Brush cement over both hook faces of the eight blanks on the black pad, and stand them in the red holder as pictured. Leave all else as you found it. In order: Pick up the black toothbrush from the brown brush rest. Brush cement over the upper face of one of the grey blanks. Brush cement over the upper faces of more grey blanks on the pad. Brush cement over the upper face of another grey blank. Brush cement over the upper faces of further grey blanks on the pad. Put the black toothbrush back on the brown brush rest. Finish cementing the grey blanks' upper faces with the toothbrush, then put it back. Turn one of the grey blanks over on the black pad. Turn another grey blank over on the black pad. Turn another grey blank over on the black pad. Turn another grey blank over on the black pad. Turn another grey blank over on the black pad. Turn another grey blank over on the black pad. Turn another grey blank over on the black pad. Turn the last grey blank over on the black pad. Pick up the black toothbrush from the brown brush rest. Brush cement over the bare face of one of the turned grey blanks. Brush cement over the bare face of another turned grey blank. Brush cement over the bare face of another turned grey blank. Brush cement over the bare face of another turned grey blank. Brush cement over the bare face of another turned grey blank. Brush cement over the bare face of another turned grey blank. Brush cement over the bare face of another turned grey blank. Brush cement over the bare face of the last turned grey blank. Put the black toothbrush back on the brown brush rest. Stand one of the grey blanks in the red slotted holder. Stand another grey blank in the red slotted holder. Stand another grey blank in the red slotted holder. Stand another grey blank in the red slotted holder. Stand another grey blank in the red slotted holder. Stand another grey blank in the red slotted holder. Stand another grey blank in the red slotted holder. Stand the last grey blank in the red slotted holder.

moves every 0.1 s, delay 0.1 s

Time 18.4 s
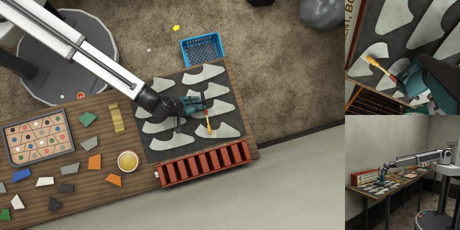C585 R531820286593531517468595502005t515537622i521556621m504556623r487554619l472554607e471773294

R494500489
R461500499
R448499509
R455499517t502508498m500495498l500499500
R485500524
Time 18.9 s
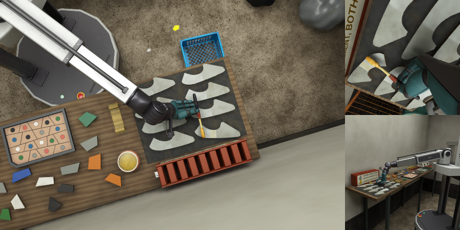C585 R517820286594531517468595502005t515537622i521556621m504556623r487554619l472554607e461773294

R515501523
R535501503
R541500480
R537500477
R523501485
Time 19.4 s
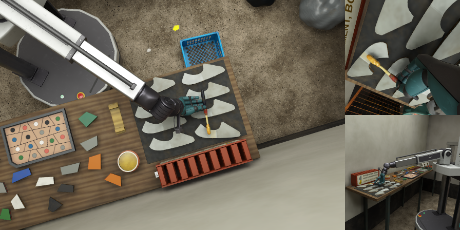C585 R529820288593531517468595502004t515537622i521557622m503556623r487554619l472553607e467773297

R491500493
R461500499
R450499508
R454497513
R466486511
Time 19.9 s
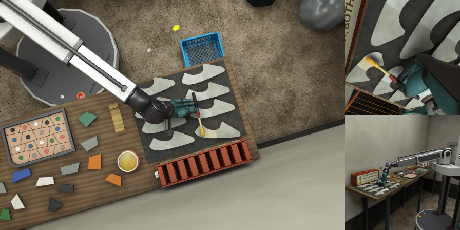C585 R514820288594531517468595502004t515537622i521556621m503556623r487554619l472553607e456772297

R473477503t500508498i500498500m501494498l500499500
R468479491500501500500
R459488482500502500500i500497499
R454493476500502500500
R453495475500502500500
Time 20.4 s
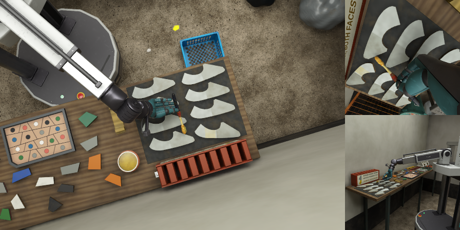C585 R494811283594531515468595502002t516539622i521556621m504555623r487554619l472552607e437764295

R452495475500502500500
R452495476
R453495475500502500500
R453496475
R452496475500502500500t498506497m500494497l500499500
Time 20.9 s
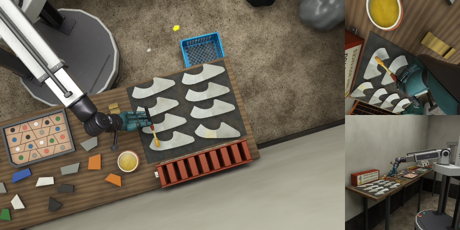C585 R469809271594531512469595503002t516539622i521556621m504555623r487554619l472552607e418762288

R454497475500502500500
R457501475501502501500
R464507477
R478514483500501500500
R493518490i500498499m501495498
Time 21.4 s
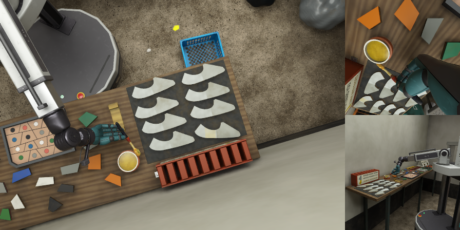C585 R446810258595531509469595505000t516539621i521554621m503554623r487554619l472551606e398762278

R499513495t498507498
R501505498t498505498i500499500m501495498
hold
hold
hold
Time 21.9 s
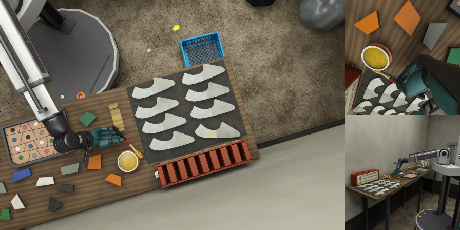C585 R446814256595531509469595505000t516539621i521552620m504555623r487554619l472551606e396766276

hold
R501499500
hold
hold
R501500500
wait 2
R501489500
R501478500499500501500
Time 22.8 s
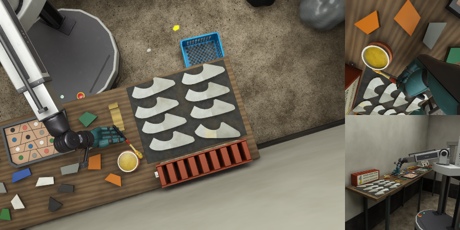C585 R446814257595531509469595505000t516539621i521552620m504555623r487554619l472551606e396766276

R501472500497499505500
R501470500494497510500t500507498i500499500m500496499
R501478500492496513500
R501489501491496514500
R501495501490496515500t499507498m501495498
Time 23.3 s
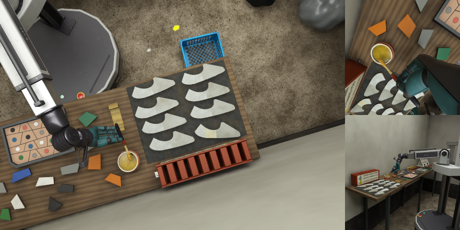C585 R445801257588546509454589494000t517540621i521553620m503555624r487554619l472551606e402749280

R502497501490496515500t499509497i500497499m501494497l500499500
R502499501491496514500t499510496i500496499m501493497r500499500
R501499501491495514500t498511496
R501499501490495515500i500496499m501493497
R502499501490496515500t498512496i499496499m501492497r500499500
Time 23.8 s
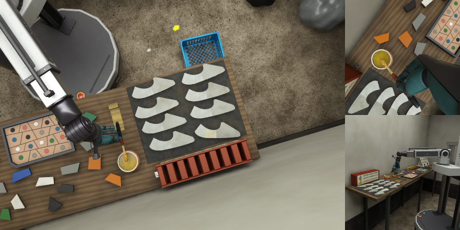C585 R445800257573568506435572476000t517541622i521552620m504555624r487554619l472550606e411745285

R502499501490496515500t498513495i499495499
R501499501491496515500t499514494i499494498m500491496r500499500
R501499502491496515500t499515493r500499499
R502499502490496515500t500516493r500499499
R502499502490496515500i500494498
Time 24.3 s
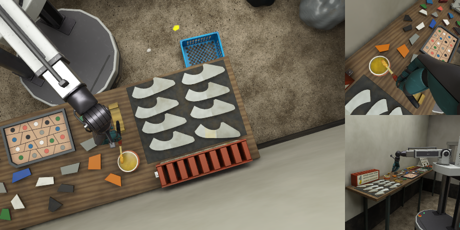C585 R445800258549587495420542458000t517541622i520551620m503554624r487552619l472550606e425744295

R502500501491496514500t500516493
R502500501491496515500r500501500
R502500502490495515500t500517493
R502500502490495515500
R501501502490496514500m502491497
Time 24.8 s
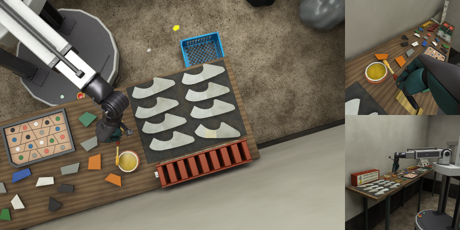C585 R444800259526595483416514447000t517541622i521551620m503554624r487552618l472550606e434748301

R501504501492497513500i499493497r500501500
R501507501493497511500t500517492
R501513500496498506500
R501520500m500490495
R500522500500500501500r500501500
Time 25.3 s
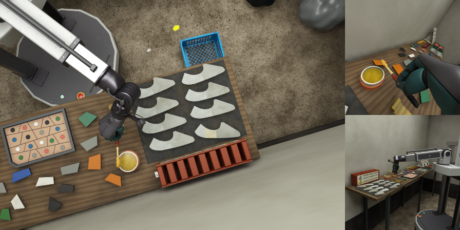C585 R444803259507595471420488442000t518541622i520551620m504554625r487553618l472550606e441756307

R500521500501500501500
R501512499505501503500
R502505498509502507500
R502501497513502509500
R502500497515502510500
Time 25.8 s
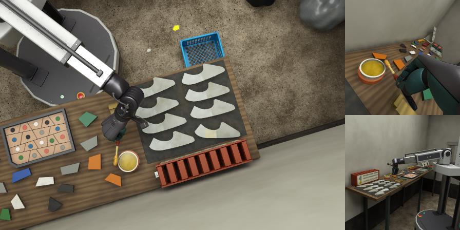C585 R444811259499598479420487442000t518541622i520551620m503553624r487554618l472550606e446762302

R502500497515502510500
R503501497515502511500
R502501496515502511500
R502499496514502510500t499517493m502490496r500501500
R502487498510502507500
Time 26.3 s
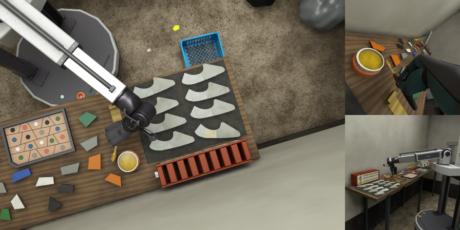C585 R444812259482598505420488442000t518541622i520551620m503553624r487554618l472550606e454761291

R501475499505501504500
R500472499502500502500
R500476500
R501486500
hold
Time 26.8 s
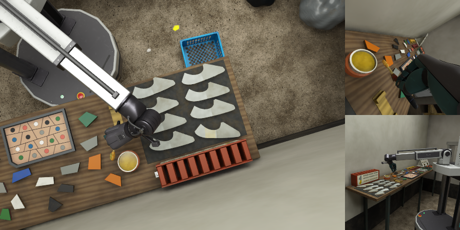C585 R444800259475596515420488442000t518541623i520551620m504553625r487555618l472550606e458753286

hold
hold
R499503504497497500500
R498506509494494500500
R497508514491491501500
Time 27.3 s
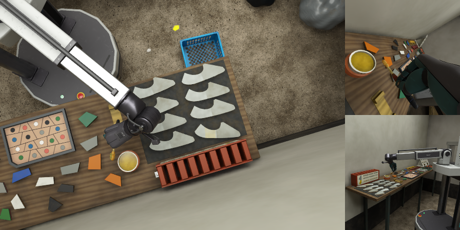C585 R444801260474596509422485439000t518541623i520551620m504553625r487555618l472550606e457753291

R497511518489489501500
R497512521487488501500
R496513521487488500500
R496513520487487500500
R496513520487487501500t498516492m501489494r500501500
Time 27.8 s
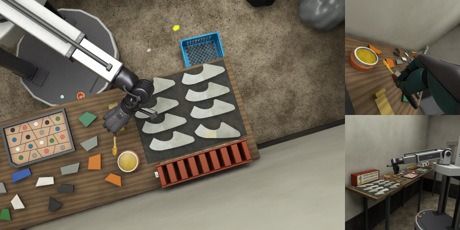C585 R442806269474595484436470429000t518541623i520551620m504553625r487555618l472550606e451761310

R496513520487488501500
R496514521487487500500
R496517521488487500500
R496519520489488500500
R497519516491491500500
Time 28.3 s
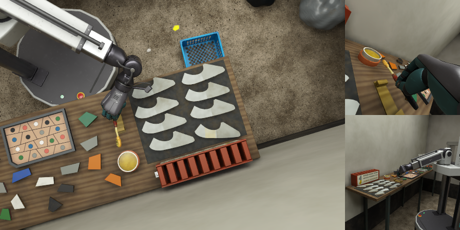C585 R440815281481586453456450425000t518540623i520551620m504552624r487556618l472550606e437777336

R497517512493494501500
R498510506
R500503501500499500500
hold
hold
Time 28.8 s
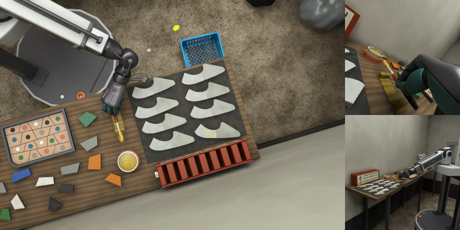C585 R439820284484583447461445426000t518540623i520551620m504552624r487556618l472550606e434783341

hold
hold
R500500499
hold
R500500498
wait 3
R501502500499500503500
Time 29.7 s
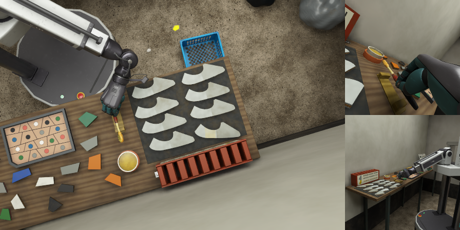C585 R439820284483583447461445426000t518540623i520551620m504552624r487556618l472550606e434783341

R502504500497500507500
R503505500496500510500
R503506500496500512500
R503507500497500513500
R502508500497500511500
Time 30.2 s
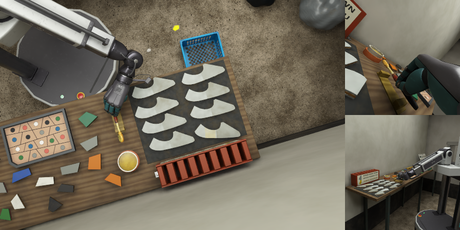C585 R440822284470576442470435430000t518540623i520551620m504552624r487556618l472550606e438789341

R502508500498500507500
R501508500499500504500
Rt499516494r500501500
hold
hold
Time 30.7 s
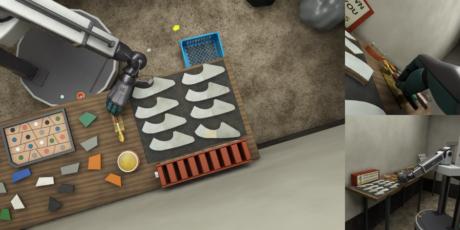C585 R440825284463571440477431432000t518540623i520551620m504552624r487557618l472550606e441796342

Rt499508497i500497499m500495498
Rt500500499i500499500m500501500r500499500
Rt500499500i500501500r500501500l500501500
Rt500499500
Rt500499500i500501500m500501500l500502500
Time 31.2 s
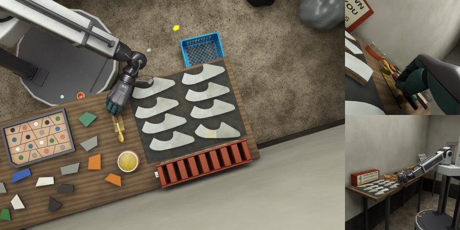C585 R440825284463571440477431431000t518539623i520552620m504554624r487557618l472551606e441796342

Rt499499500i500501500r500502500
Rt499495500i500505501m500506500r500505500l500505501
Rt498491499i500510502m501508498r500509501l499511501
Rt497489499i500513502m500513499r500510501l499514501
Ri500512501r500510501l501510500
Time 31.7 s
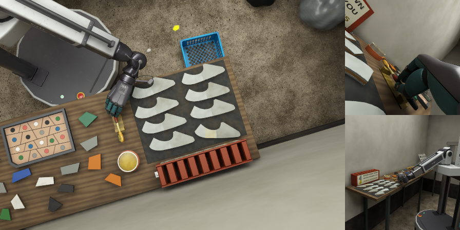C585 R440825284463571440477431431017t517531622i520562623m504563623r487566619l471562608e441796342

Rt499496500i500506500m500505500r500506500l501506500
Rt499499500r500502500l501505500
Rr500499500
Rt499500500r500498500
R500495499r500497500l500501500
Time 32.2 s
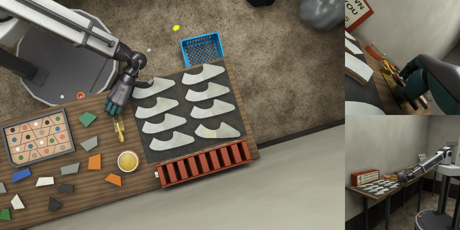C585 R440825284463571440477431431025t515528622i520568623m504568623r487571619l472570608e441796342

R500484499r500497500l500501500
R500476499
R500475499
R501481499
R501491499
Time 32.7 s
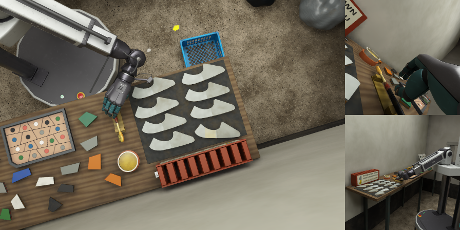C585 R440814284463572441477431431025t515528622i520568623m504568623r487568619l472571608e440786342

hold
hold
R500501499501502499500t500498500i501501500m500501500r500502500l500501500
R500501498502506496500
R500501497503510494500t500499500r500501500l500501500
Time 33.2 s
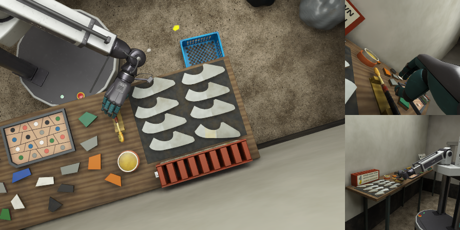C585 R440814284463573442474432431027t515527622i521568623m504568623r487569619l472572608e441786342

R500502496503512492500
R499502496504513491500
R499502496504514491500
R499501496504514491500
R499502496505514491500
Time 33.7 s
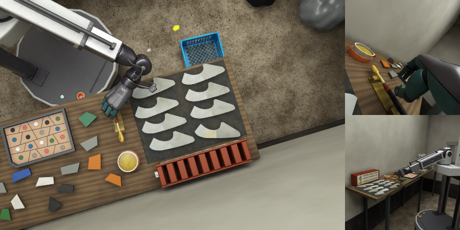C585 R439815283463582456448443437028t515526622i521569623m504569623r487569619l472572608e447782335

R499501496505514491500
R498502496504514491500
R498502496504513491500
R498502496504513491500
R499502496504514491500
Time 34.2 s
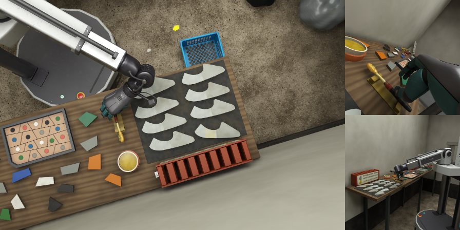C585 R438817282470591472424459449028t515526622i521569623m504569623r487569619l472572608e451776325

R499501496504513492500
R499501497504510494500
R499501498503507496500
R500501498501504497500
R500500499
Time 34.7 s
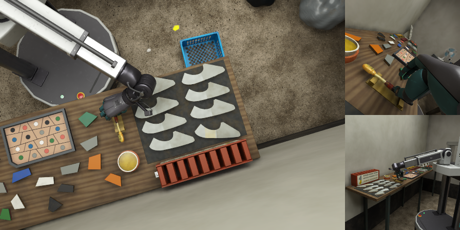C585 R438817281477596483412472463028t515526622i521569623m504569623r487569619l472572608e452771315

hold
hold
R502510499
R502519500
R502521500
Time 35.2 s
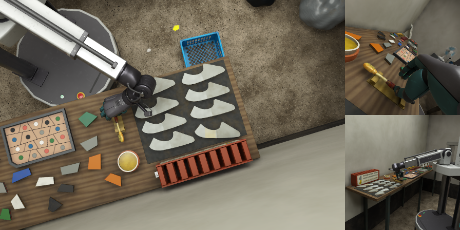C585 R438820281477596483411472463028t515526622i521569623m504569623r487569619l472572608e452772315

R501517500
R501510499
hold
R500501500
hold
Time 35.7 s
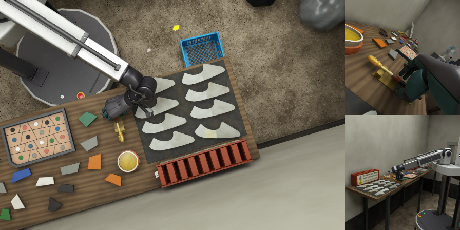C585 R439826281477596483411472463028t515526622i521569623m504569623r487569619l472572608e453779315

hold
R500500499
hold
R500501499
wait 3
Rt500504500i500499500m500496500r500497500
Rt500505500i500498500m500495500r500495500l500498500
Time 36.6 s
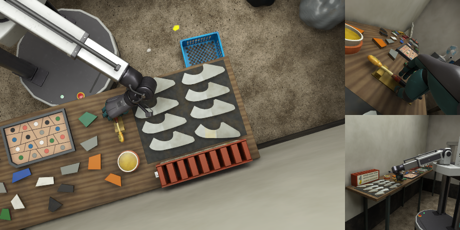C585 R439826281477596483411472463028t515526622i521569623m504569623r487569619l472572608e452779315

Rt500505500m500495500r500495500
Rt500504500i500498500m500495500r500495500l500498500
Rt500504500i500498500m500495500r500495500l500497500
Rt500504500i500498500m500495500r500495500
Rt500504500i500498500m500495500r500495500
